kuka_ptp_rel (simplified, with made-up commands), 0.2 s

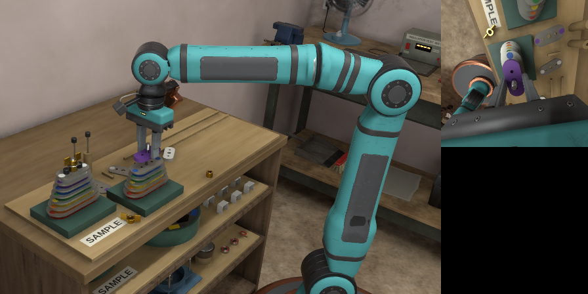R joints -41 -7 102 0 85 125, 460 342 146, 0 0 -100, 99 10 0, 32. Camera -362 1136 772, 53 -71 -47, -76 -64 10

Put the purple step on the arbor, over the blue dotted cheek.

PTP_REL {A1 -0.01, A2 0.08, A3 1.28, A4 0.00, A5 -1.36, A6 0.01}
GRIP(22.4)
